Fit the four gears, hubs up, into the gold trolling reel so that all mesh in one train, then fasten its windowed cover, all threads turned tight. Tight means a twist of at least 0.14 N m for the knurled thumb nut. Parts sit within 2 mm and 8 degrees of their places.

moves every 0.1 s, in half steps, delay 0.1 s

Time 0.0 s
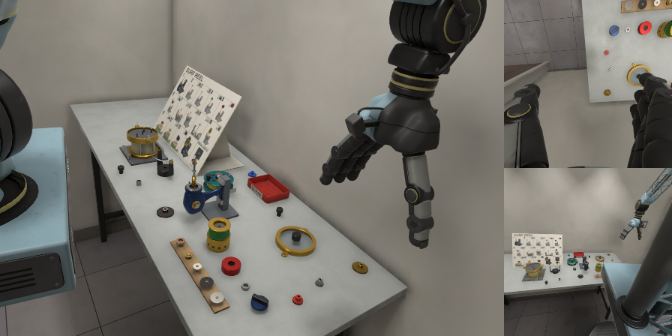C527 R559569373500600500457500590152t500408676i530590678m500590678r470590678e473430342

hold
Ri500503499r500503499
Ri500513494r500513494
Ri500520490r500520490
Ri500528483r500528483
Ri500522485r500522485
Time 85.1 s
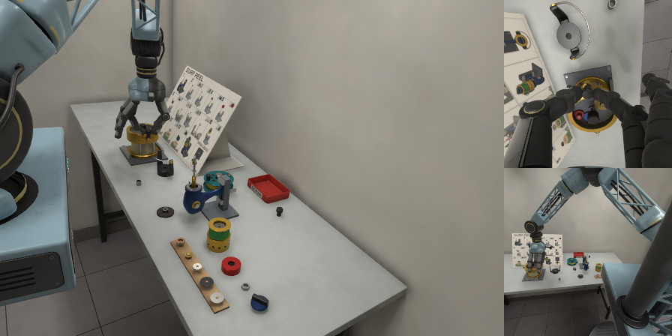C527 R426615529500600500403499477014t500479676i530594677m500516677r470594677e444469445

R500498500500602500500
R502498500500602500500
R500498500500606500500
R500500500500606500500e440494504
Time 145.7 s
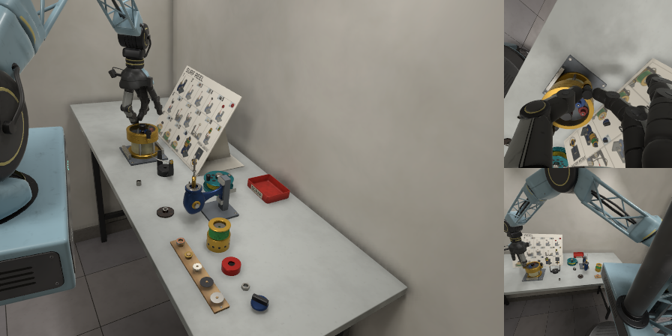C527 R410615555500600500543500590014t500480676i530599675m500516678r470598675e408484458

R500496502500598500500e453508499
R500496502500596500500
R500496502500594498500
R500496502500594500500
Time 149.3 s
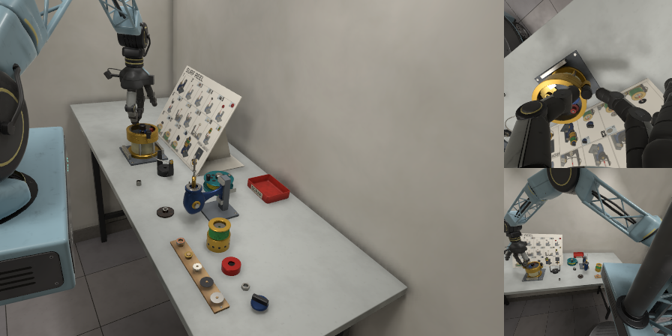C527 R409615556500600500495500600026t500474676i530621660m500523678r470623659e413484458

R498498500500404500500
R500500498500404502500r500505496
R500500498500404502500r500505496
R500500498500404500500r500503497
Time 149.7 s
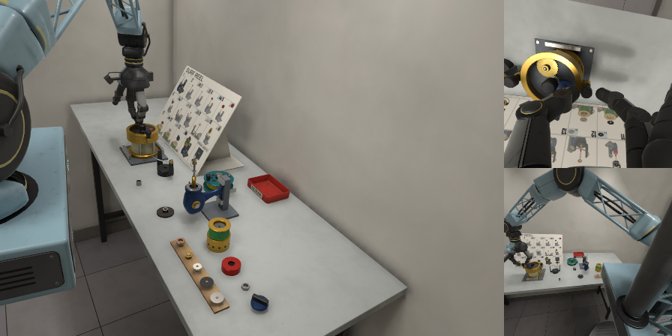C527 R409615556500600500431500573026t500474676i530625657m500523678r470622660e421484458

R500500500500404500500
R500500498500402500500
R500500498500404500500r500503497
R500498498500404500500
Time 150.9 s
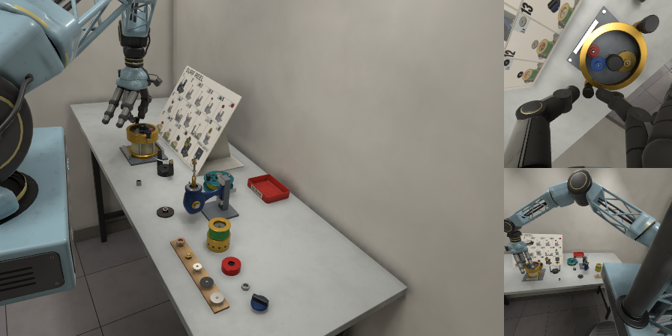C527 R409615555500600500471500404026t500474676i530625657m500523678r470621660e443492459

Rr500503497
hold
hold
R500500498500506500500t500503500m500497500r500505496
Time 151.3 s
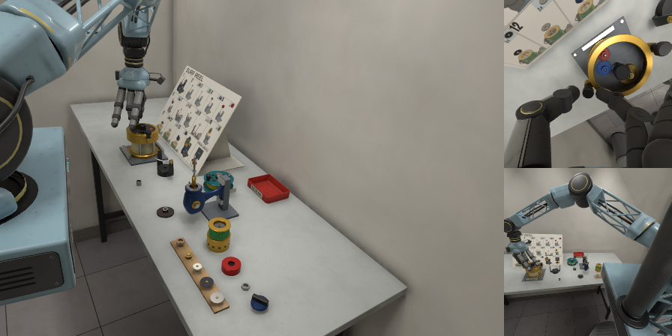C527 R409615555500600500494500400026t500474676i530625657m500523678r470620661e445494459

R501500496500510500500t500506500m500494500
R499500496500512500500
R500498498500518500500t500506500m500494500
R500498498500532500500t500501499m500494499
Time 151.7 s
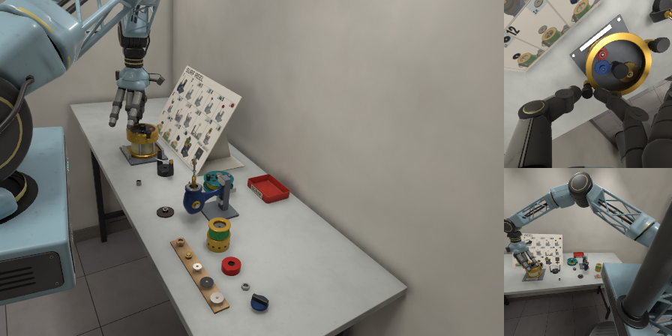C527 R409615555500600500488500401018t500477677i530625657m500519678r470624658e445493459

R500500498500548500500t500504499m500497499
R500500500500568500500t500507497i500498502m500492496r500498502
R500498500500584500500t500511496i500494505m500488495r500493506
R500498500500592500500t500512496i500491508m500486494
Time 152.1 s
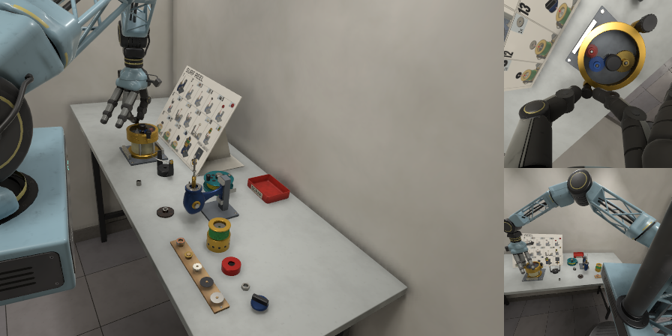C527 R409615555500600500455500411015t500478676i530625657m500516678r470625657e442491459

R500498498500596500500i500492507m500486494r500492506e462482498
R500498500500596500500i500492506r500492506
R500498498500596500500t500510496i500492506r500492506
R500498498500596500500i500494504r500492505
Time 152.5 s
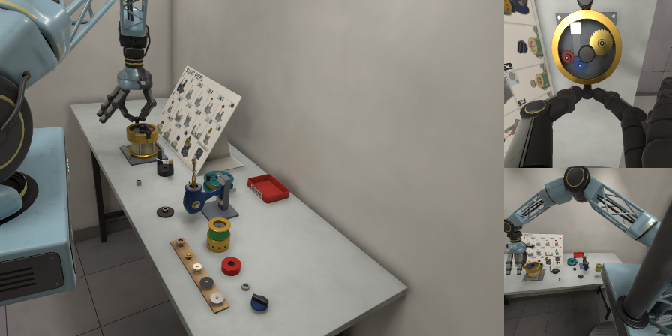C527 R409615555500600500409500460013t500480676i530615665m500516678r470615665e434488458

R500496498500596500500i500498501r500492505
R500496498500596500500r500492505
R500498498500596500500r500492505
R500498498498596500500
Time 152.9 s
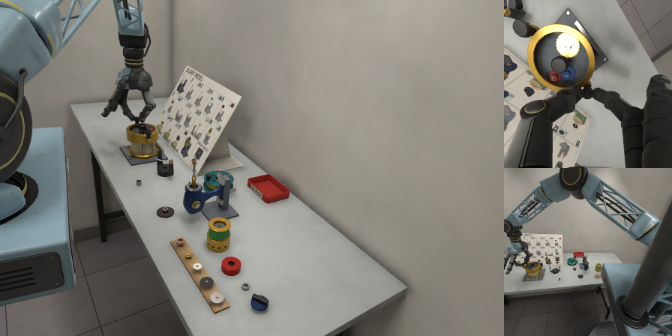C527 R409615555500600500404500528013t500480676i530604673m500516678r470606671e427485458

R500496500498596500500
R500496498500596500500
R500496498500596500500
R500496498500596500500
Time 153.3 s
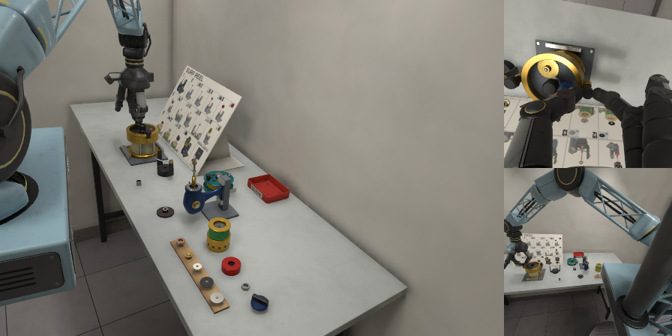C527 R409615555499600500446500584013t500480676i530603673m500517678r470600675e420484458

R502498498500596500500
R502496498500596500500e453498499
R500496498498596500500
R500496498498596498500
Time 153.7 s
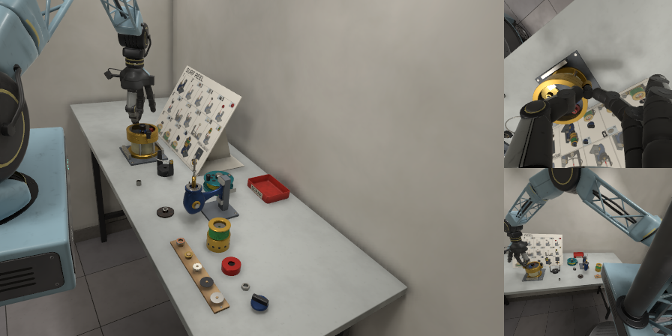C527 R409615555499600500513500599013t500480676i530603673m500517678r470600675e411483457

R502496498500596498500
R502496498500596500500
R502496498500596500500
R502496498500596500500
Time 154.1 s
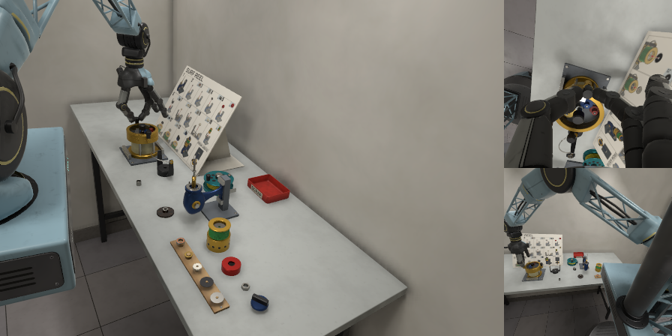C527 R409615555500600500574500567013t500480676i530603673m500517678r470600675e403484457

R503496496500596500500
R501496496500596500500
R500496498500596500500
R500496498500596500500
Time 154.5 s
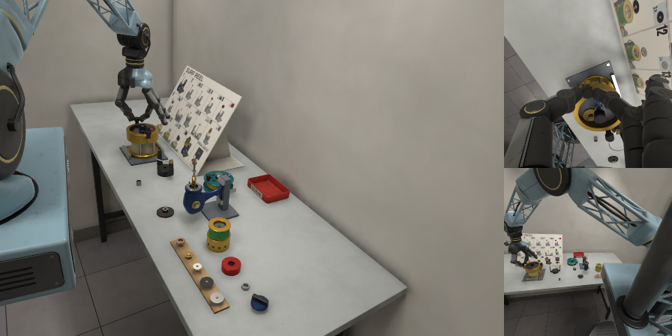C527 R409615555499600500600501503013t500480676i530603673m500516678r470600675e396486457

R502496498500582500500
R502496498500546500500
hold
hold
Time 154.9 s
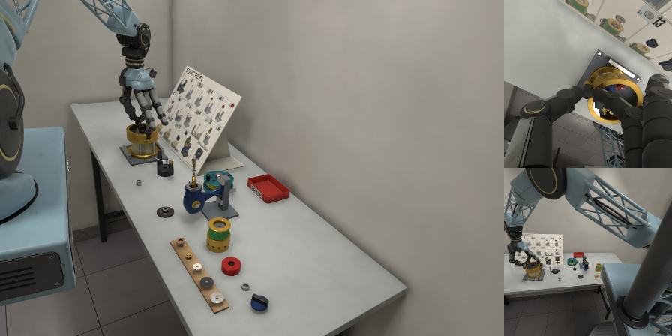C527 R409615555499600500587501450013t500480676i530603673m500516678r470600675e390487456

R500496498500490498500t500509497i500505497m500488495
R500496498500480498500t500504499i500502499m500495498
R502496498500466500500t500499500i500499500m500501500
R502496498500450500500i500498501
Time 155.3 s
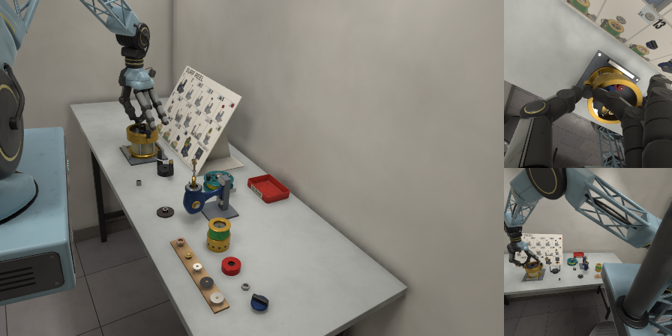C527 R409615555500600500589500455014t500479676i530605672m500516678r470600675e390487456

R500496498500430500500t500499500m500501500
R498498498500412500500m500501500e528490502
R500500498500404500500t500499499i500503498m500503500r500503498
R500502500500402500500t500496499m500505500
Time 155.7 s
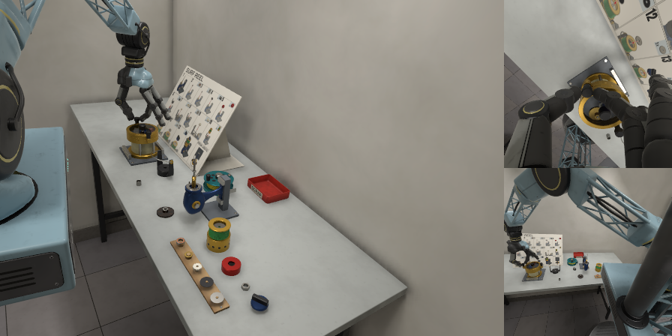C527 R410614555500600500600500502018t500477677i530603673m500518678r470600675e395485457

R500500500500402500500m500504500
R500498500500404500500t500498500i500508495r500510494
R500498500500404500500i500513491r500516490
R500500500500404502500t500501500i500512491r500515489
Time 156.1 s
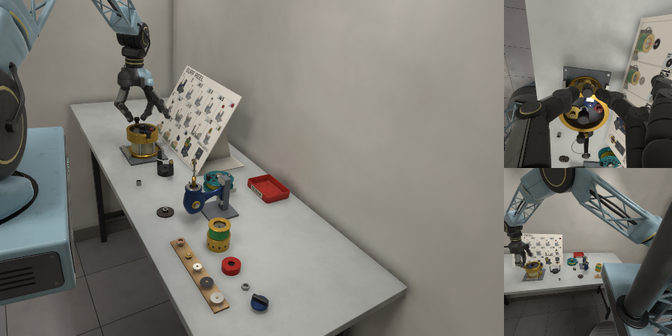C527 R410615555500600500574500567025t500474676i530607671m500522678r470604672e403484457

R500500500500404502500i500511491r500512491
R498498498500404500500i500505496r500508493e532500502
R498498498500402500500i500505496r500506495
R498500500500402500500i500505496
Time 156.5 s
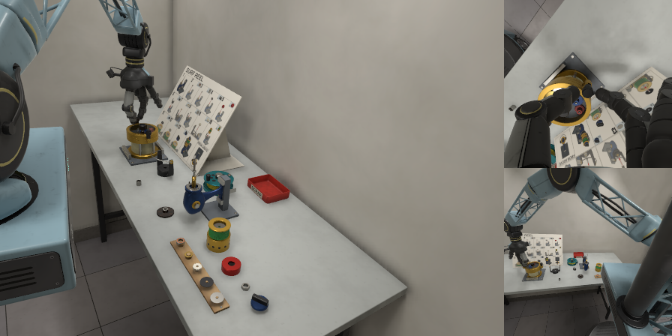C527 R410615555500600500513500599025t500475676i530619662m500523678r470622659e411483457

R502500500500404500500i500504496r500504496
R500500498500404500500
R498498498500404500500i500504497
R498500500500404500500r500505496
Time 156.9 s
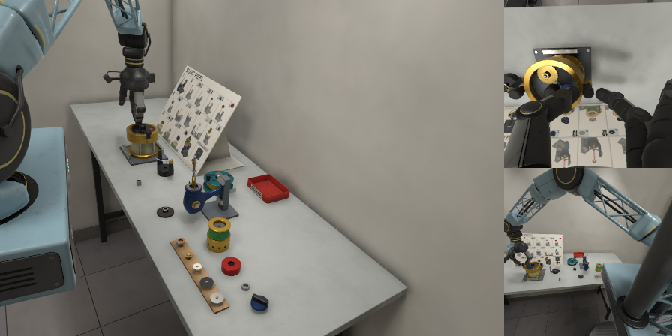C527 R409615555500600500445500583025t500475676i530621660m500523678r470622660e419484458

R500500500500404500500
R500500498500404500500i500501499r500503497
R500500498500404502500
R500500498500404502500e532510502
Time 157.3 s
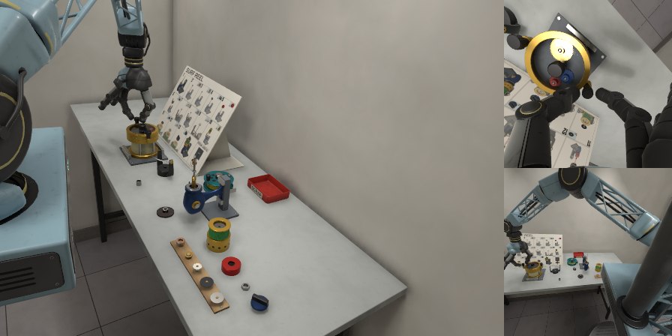C527 R409615555500600500404500527025t500475676i530625657m500523678r470625656e427485458

R502500500500404500500
R498498500500404500500
R498500500500404500500
R502500498502404500500
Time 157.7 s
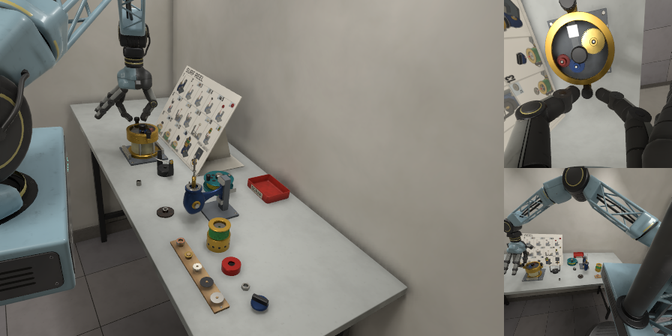C527 R409615555500600500409500458025t500475676i530624657m500523678r470625657e434488458

R500500498502406500500
R500498498500408500500
R500500500500408500500
R500500500500420500500
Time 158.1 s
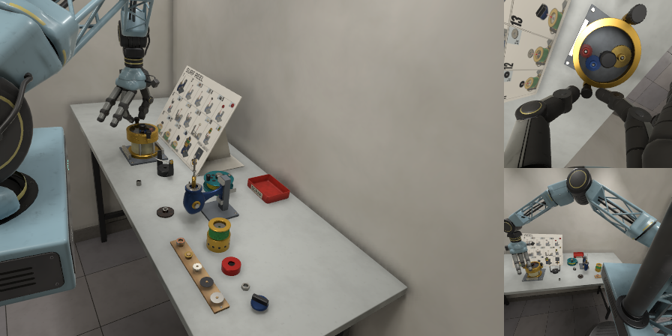C527 R409615555500600500457500410025t500475676i530624657m500523678r470625657e441491458

R500500498500452500500
hold
hold
hold
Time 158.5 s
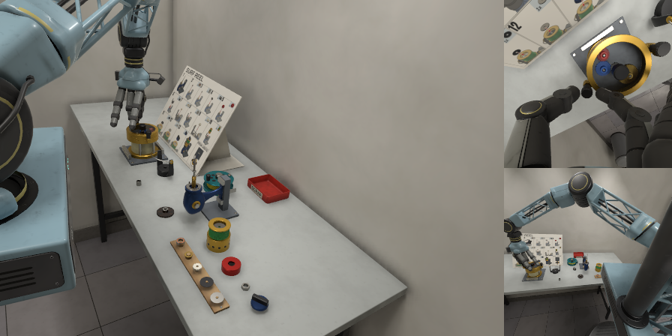C527 R409615555500600500494500400025t500475676i530624657m500523678r470625657e445493459

R500498500500506500500t500502500m500498500
R500498500500510500500t500505500m500495500
R500500500500514500500
R500500500500518500500t500505500m500495500
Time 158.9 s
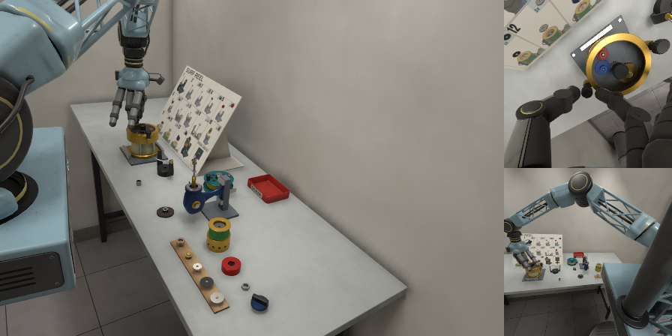C527 R409615555500600500490500400022t500476676i530624657m500521678r470625657e444493459

R500500498500532500500t500499500m500495500
R500500498500548500500t500501500m500499500
R500500498500568500500t500505498i500498502m500494497r500498502
R500498500500584500500t500509497i500493506m500490496r500493506
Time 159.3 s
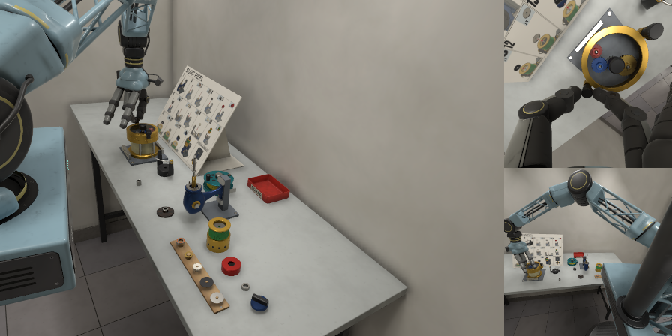C527 R409615555500600500468500405017t500477676i530624657m500517679r470625657e442491459

R500498500500592500500t500511496m500486494r500493506
R500498500500594500500i500492506m500487495r500492506
R500498500500596500500i500492506r500492506
R500498498500596500500i500492506r500492506
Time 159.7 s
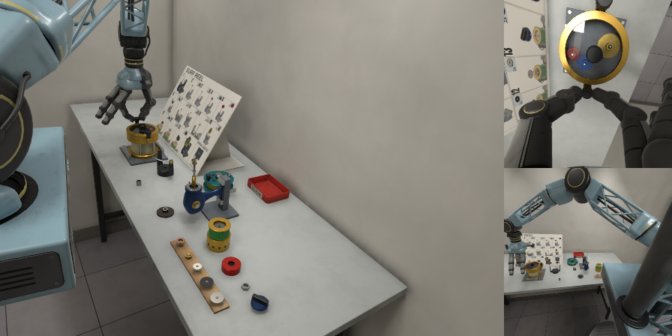C527 R409615555500600500417500444014t500479676i530618663m500516678r470618662e436488458

R500498498500596500500i500492505r500492505
R500498498500596500500i500492505r500492505
R500498498500596500500i500492505r500492505
R500498498498596500500i500492505r500492505
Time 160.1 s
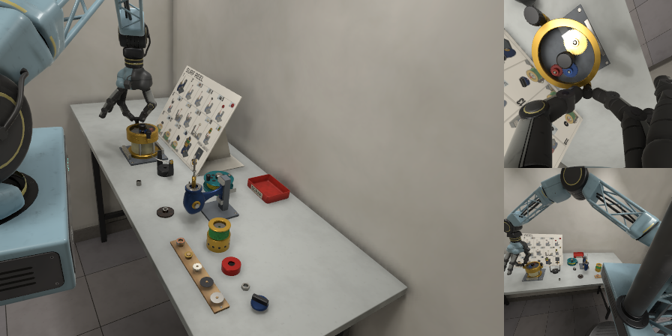C527 R409615555500600500401500511013t500479675i530608670m500516678r470608669e429486458

R502498498498596500500i500493504r500492505
R500498498500596500500
R500498498500596500500
R502498498500596500500
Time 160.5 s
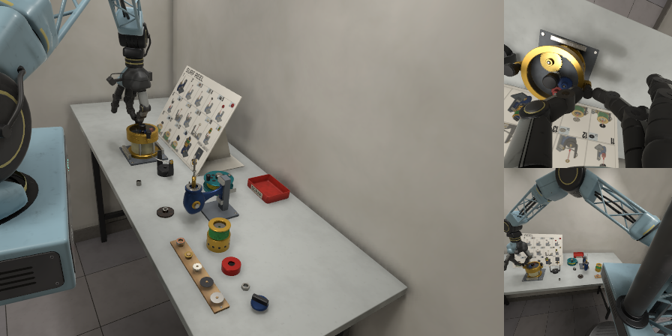C527 R409615555500600500432500573013t500480675i530600675m500516678r470599675e422484458

R500498498500596500500i500498501m500486494
R500496498500596500500
R502498498498596500500e453500499
R500498498498596500500
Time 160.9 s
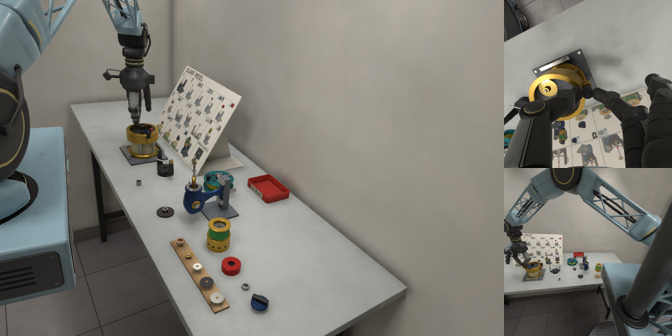C527 R409615555499600500495499600013t500480675i530598675m500517678r470598675e414483458

R500496498500596498500
R503496496500596500500
R503496496500596500500
R502498498500596500500
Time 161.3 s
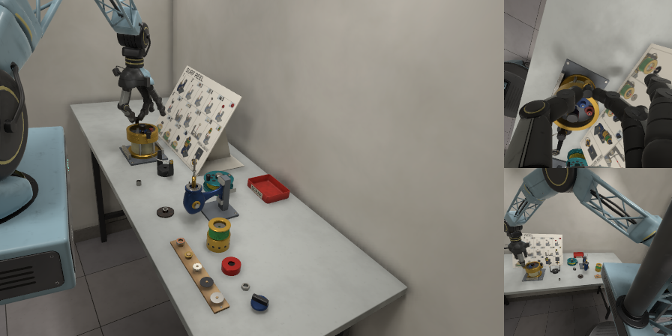C527 R409615555500600500561500579013t500480675i530598676m500517678r470598675e405484457

R500498498500596500500
R501498496500596500500
R501498496500596500500
R500496498498596500500
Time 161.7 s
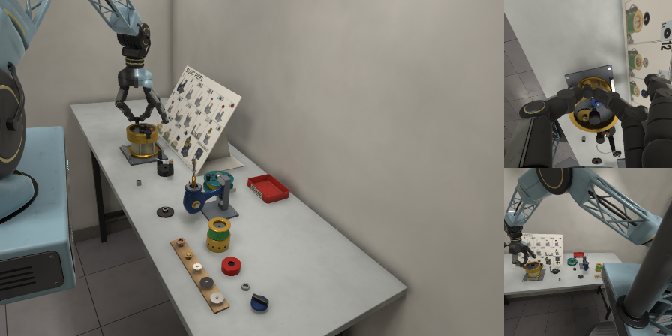C527 R410615555499600500598501521013t500480675i530598676m500516678r470598675e398485457

R502496498498596500500
R500498498500582498500
R500496498500546498500
hold
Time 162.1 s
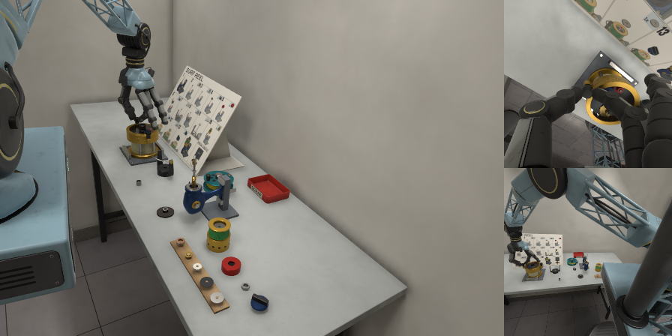C527 R409615555499600500589500455013t500480675i530597676m500516678r470598675e391487457

hold
hold
R502498498500492500500t500505498m500492497
R502498498500482500500t500501500m500499500
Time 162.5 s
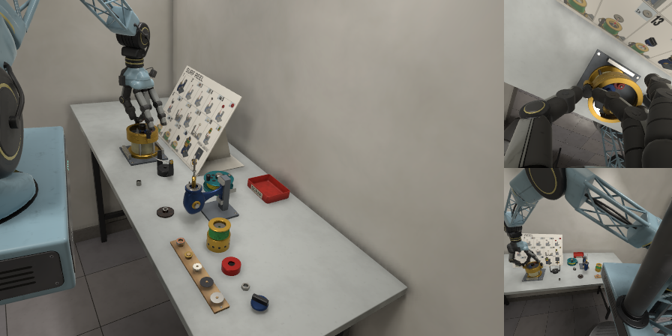C527 R409615555500600500586500450013t500480675i530597676m500516678r470598675e390487457

R500496498500466500500t500499500m500501500
R500498498500450500500
R500498498500430500500t500499500m500501500e520492500
R500500500500412500500m500501500
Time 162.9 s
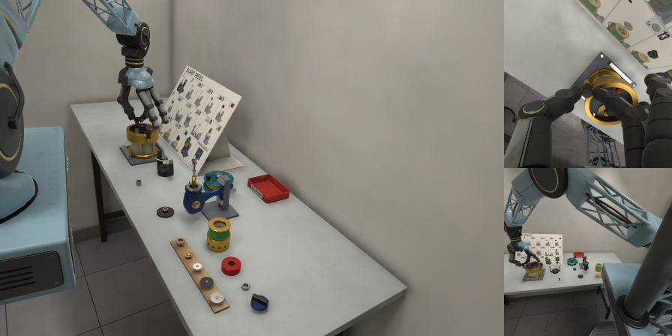C527 R410615555500600500596500471017t500478676i530597676m500518678r470598675e392486457

R500500500500404500500t500497499m500503499
R502500500500404502500m500503499
R500500498500404502500i500503498m500503500r500503498
R500498500500402500500t500499500i500515491r500514491
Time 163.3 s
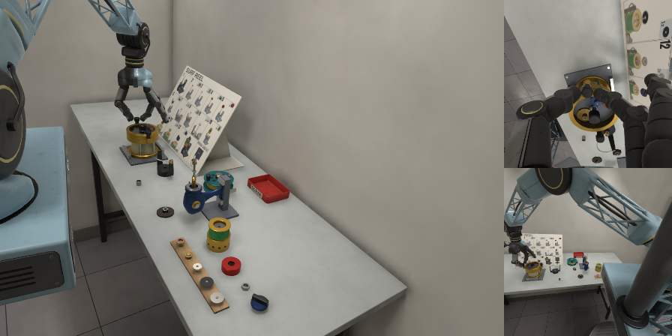C527 R410615555500600500593500537021t500476675i530597676m500520677r470598675e399485457

R498498500502402500500i500520487m500502501r500520487
R498498500500404500500r500519487
R500500498500404500500i500514490r500513490
R500500500500404502500i500509493r500508494e535500501
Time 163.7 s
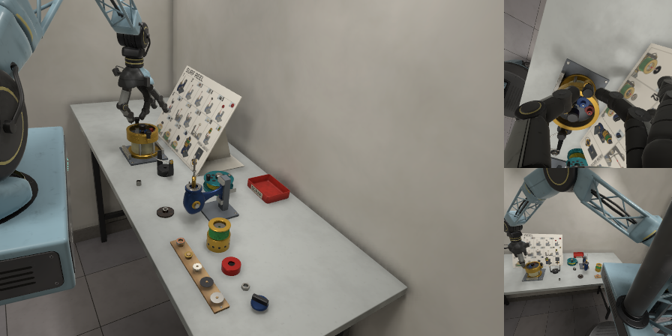C527 R410615555500600500546500589025t500475675i530615665m500522678r470616664e408483457

R500500500500404502500i500506495r500505496
R500498500500404500500i500503497
R498498498500402500500r500501499
R500500498500402500500
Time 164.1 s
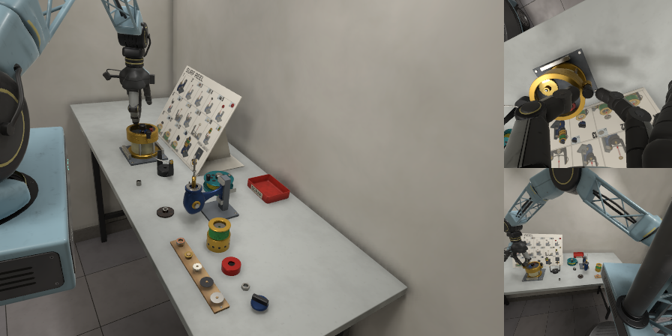C527 R409615555500600500478500597025t500474675i530623658m500522678r470625657e415483458

R500500498500404500500
R500500500500404500500r500502498
R498498500500404500500
R500500500500404500500
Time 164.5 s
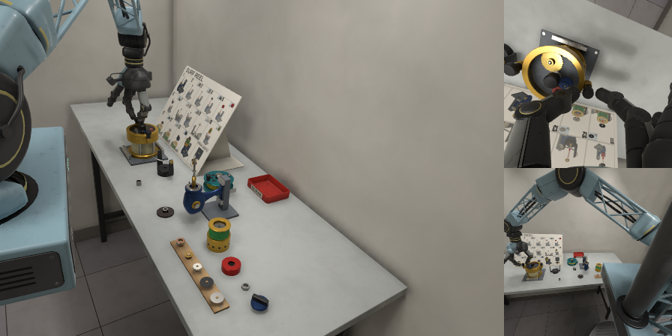C527 R409615555500600500419500559025t500475675i530624657m500522678r470622659e423484458

R500500498500404502500
R500500498500404502500
R502500498500404500500
R500500500500404500500
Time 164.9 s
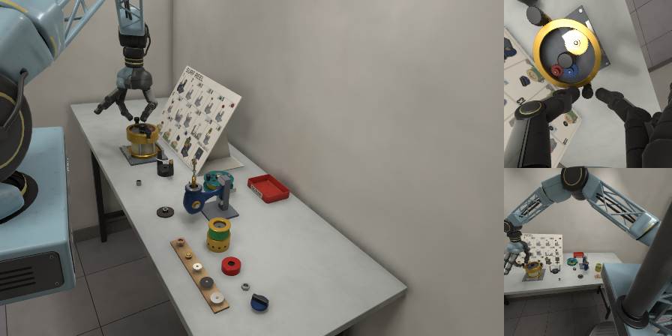C527 R409615555500600500400500492025t500475675i530624657m500523678r470622659e431486458

R498500500500406500500
R500500498500408500500
R500500498502408502500
R500498500502408502500
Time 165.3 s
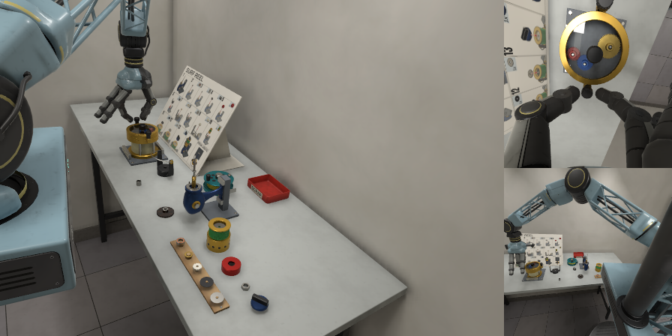C527 R409615555500600500429500430025t500475675i530624657m500523678r470622659e438490459

R502500498500408500500
R500500498500416500500
R500500500500450500500
R500498500500482500500
